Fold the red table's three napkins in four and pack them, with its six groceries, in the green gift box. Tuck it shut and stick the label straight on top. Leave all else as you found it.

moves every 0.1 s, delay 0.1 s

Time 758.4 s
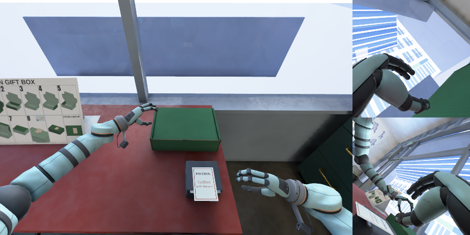C544 R549618297416549525454413516040t513513605i518566605m503565605e612608216 L474617370568558545459581457052t513493604i518429605m504428605e401600278 E500539

R500520493502489507500
R499516496501491506500
R495513498501494503500
R490511499
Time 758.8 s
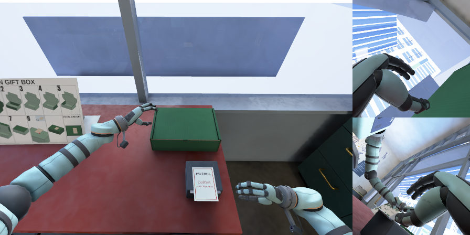C544 R549626294409539513462408506040t513513605i518566605m503565605e610611222 L474617370568558545459581457052t513493604i518429605m504428605e401600278 E500539

R484510499
R481508500
R483506500
R488504500
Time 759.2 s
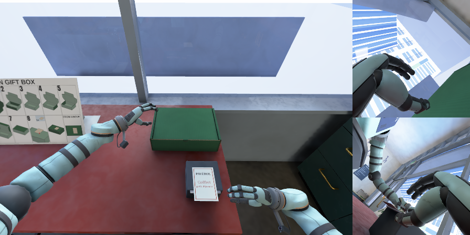C544 R544632294408537510463407504040t513513605i518566605m503565605e606615225 L474617370568558545459581457052t513493604i518429605m504428605e401600278 E500539

R494501500
R498499499
hold
hold
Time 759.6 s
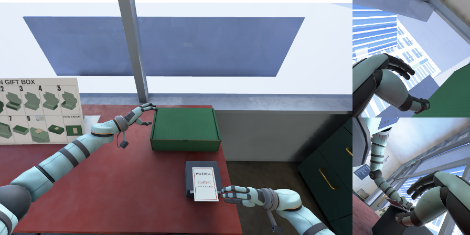C544 R539634294408537510463407505040t513513605i518566605m503565605e605616225 L474617370568558545459581457052t513493604i518429605m504428605e402600278 E500539

R498499499t500503500i500497500m500498500
R495499500500500501500t500505500i500495500m500495500
R492499500500499502500t500505500i500495500
R490500500501499502500t500505500i500495500m500495500e491507503
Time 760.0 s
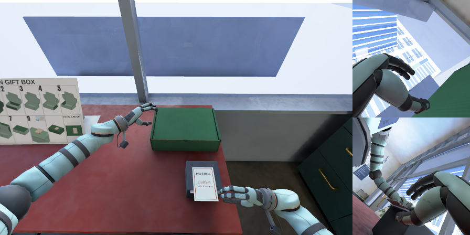C544 R538634294407536510464407505034t513516605i518563605m503563605e604616225 L474617370568558545459581457052t513493604i518429605m504428605e401600278 E500539

R489500500501499502500t500501500i500499500m500501500
R489499500500499502500t501509498i500494499m500497500
R489499499500500502500t500502500i500498500m500498500
R490500499501500502500t500508498i500494499
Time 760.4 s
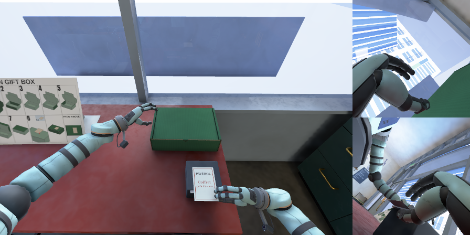C544 R533634294406533509467406504025t513522604i518558605m503560605e601619227 L474617370568558545459581457052t513493604i518429605m504428605e401600278 E500539

R492500500501499502500t501515495i499489497m500494498
R494499500t500498500i500501500m500499500
hold
R499499499t499490503
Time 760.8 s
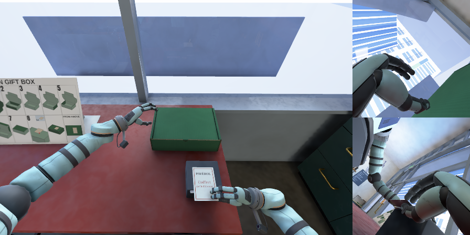C544 R530634295405531508469405503013t513529602i517553604m503556604e599620228 L474617370568558545459581457052t513493604i518429605m504428605e401600278 E500539

hold
hold
Rt500503500i500498500m500498500
Rt500506500i500496500m500496500
Rm500496500
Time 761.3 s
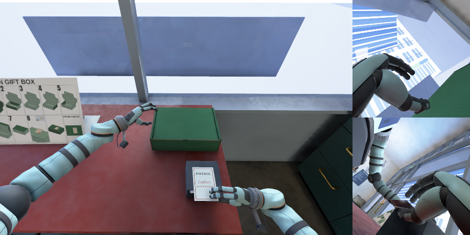C544 R530634295405531508469405503022t513522604i518557605m503556605e599620228 L474617370568558545459581457052t513493604i518429605m504428605e401600278 E500539

Rt500505500i500496500m500496500
Rt500504500i500496500m500496500
Rt500504500i500496500m500496500
Rt500504500i500496500m500496500
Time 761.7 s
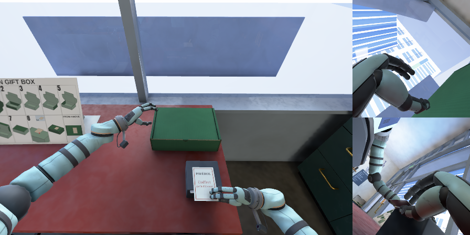C544 R530634295405531508469405503012t513528604i518553605m503552605e599620228 L474617370568558545459581457052t513493604i518429605m504428605e401600278 E500539

Rt500504500i500496500m500495500
Rt500504500i500496500m500495500
Rt500504500i500495500m500495500
Rt500505500i500495500m500495500
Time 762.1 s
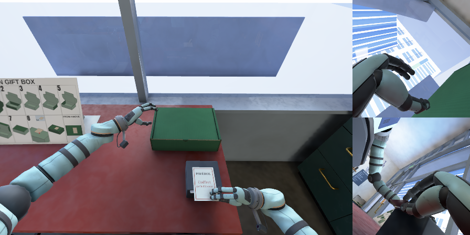C544 R530634295405531508469405503002t513533605i518548605m503546605e599620228 L474617370568558545459581457052t513493604i518429605m504428605e401600278 E500539

Ri500495500m500499500
Rt500504498i500498499m500499499
Rt501511495i499495497m500496497
Rt502517492i499490495m501493497
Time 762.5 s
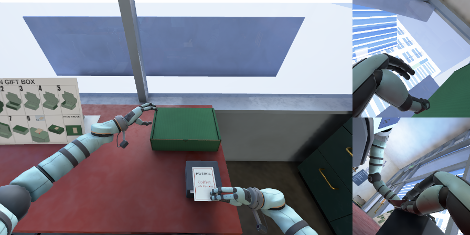C544 R530634295405531508469405503000t513534605i518545606m503545606e599620228 L474617370568558545459581457052t513493604i518429605m504428605e401600278 E500539

Rt502517492i499489495m501493496
hold
Rm500493496
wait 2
R500497499
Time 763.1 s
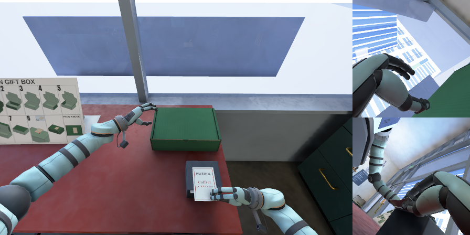C544 R530634295405531508469405502000t513536604i518544605m504545605e599620228 L474617370568558545459581457052t513493604i518429605m504428605e402600278 E500539

R500496500
R500494500
R500492500
R500492500
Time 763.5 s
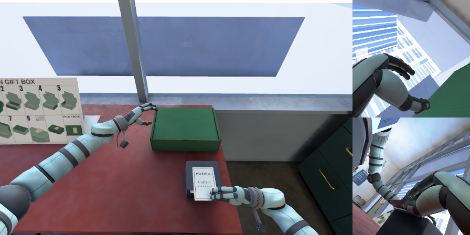C544 R530633295405531508469405503000t513536603i518544605m503544605e599620228 L474617370568558545459581457052t513493604i518429605m504428605e402600278 E500539

R500492500
R500492501
R500492501
R500492500
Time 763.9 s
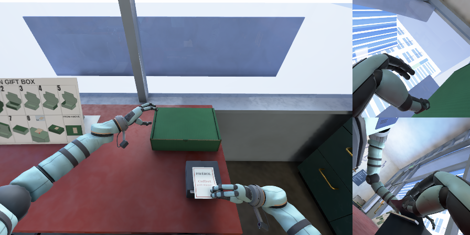C544 R530630295405531508469405503000t513537603i518544605m503544605e600620228 L474617370568558545459581457052t513493604i518429605m504428605e402600278 E500539

R499492500
R499493500
R500494500
hold
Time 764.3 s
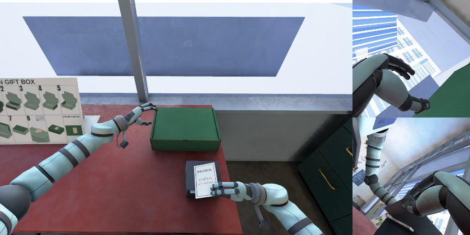C544 R529627296405531508469405503000t513537603i518544605m503544605e600619228 L474617370568558545459581457052t513493604i518429605m504428605e401600278 E500539

hold
hold
hold
hold
R499499499
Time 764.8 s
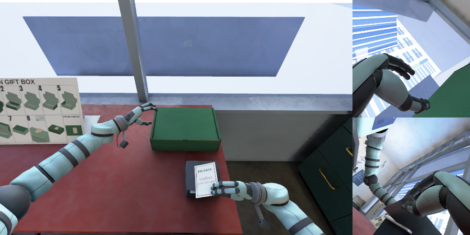C544 R530627296405531508469405503000t513537603i518544605m503544605e600619228 L474617370568558545459581457052t513493604i518429605m504428605e401600278 E500539

Rt501515494i499489495
hold
hold
R499492501 L500496499500500501500t500494500i500506500m500506500
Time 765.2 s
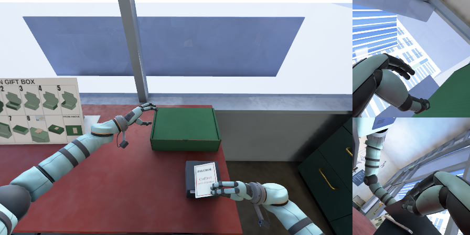C544 R529627296405531508469405503000t513536604i518544605m503544605e600619228 L474617370568558545459581457052t513493604i518429605m504428605e401600278 E500539

R498484504500500499500 L500493498499501503500t500489500i500511500m500511500
R498477508500500498500 L501490498498502505500t500488500i500512500m500512500
R497474512500500497500 L502489498497502506500t500489500i500512500m500513500
R496477515500500497500 L502491499497502506500t500490500i500506500m500506500
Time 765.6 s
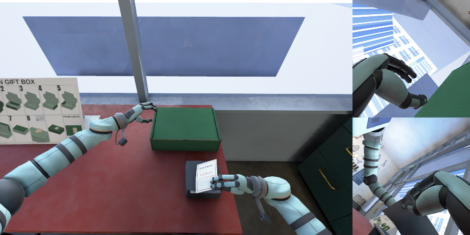C544 R529620299406533508467406503000t513536604i518544605m503544605e601618230 L474614369565562543454578456032t513484605i518439605m504439606e399596279 E500539

R496483517500501498500 L502493499498503506500t500492500i500506500m500506500
R496488519500501498500e496500519 L502494500498503506500t500497500i500504500m500504500
R496492521499500497500e495500522 L503495500497502506500t500501500i500501500m500501500
R495493524499500497500 L505496501497502507500t501493498i499506499m500504499
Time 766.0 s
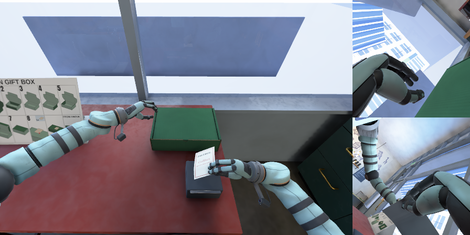C544 R527614306407537508463407503000t513536604i518544605m503544605e602617237 L475612369562569538447572456018t513476605i518446606m504445606e396587283 E500539

R495494527500500497500 L507496502497503507500t500498500i500501500m500501500
R495494528500500497500 L507496503497502506500t500495499i500504499m500503499
R495495529500501497500 L507497503497502506500t501490497i500507497m500504498
R495495530500501497500 L508497503498502506500t500501500i500499500m500499500
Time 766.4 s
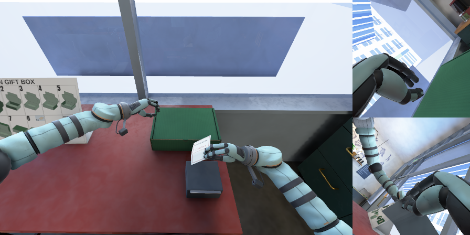C545 R525612320409541507459409504000t513536604i518544605m503544605e600616249 L478612370555577533438564454011t513473604i518449605m504448605e397578289 E500539

R495495530500500497500 L509497503498502506500m500499501
R495496529500500497500 L509497503497503507500t499506502
R495497529500501497500 L509497503497503507500
R496498528500501497500 L509497502498502506500
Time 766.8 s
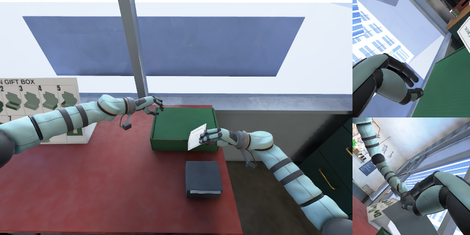C545 R522611333411545507455411504000t513536604i518544605m503544605e597612262 L481611372548583528431555454013t513473604i518448605m504448606e401569294 E500539

R496499527500501497500 L509499502498501505500
R495501526500501497500 L510501502498501505500
R495503526 L511502502498502505500
R496505527500500498500 L511503502498502505500
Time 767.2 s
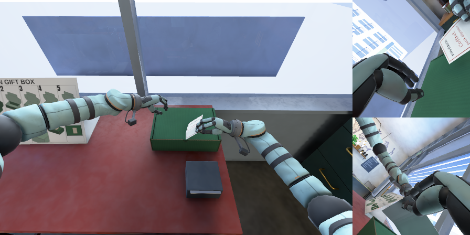C545 R520612346413548507452412504000t513537604i518544605m503544605e592607274 L485612374542587524426548454014t513474605i518448605m504448606e406563299 E500539

R497505527500500497500 L512504502498502505500
R496507526500501497500 L513505501498502505500
R496508525500501497500 L513506501498501505500
R497506520 L510505501499501504500
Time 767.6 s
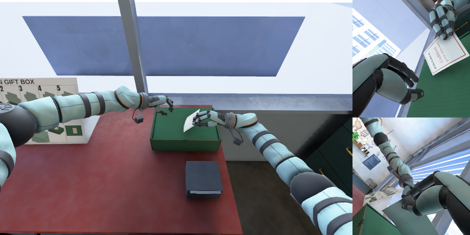C545 R519615358414551507449414505000t513537604i518544605m503544605e583601285 L491615375536591520421541455014t513474605i518448605m504448606e413560302 E500539

R498504514500501498500 L507503500499501503500
R498501506 L504501499
hold
hold
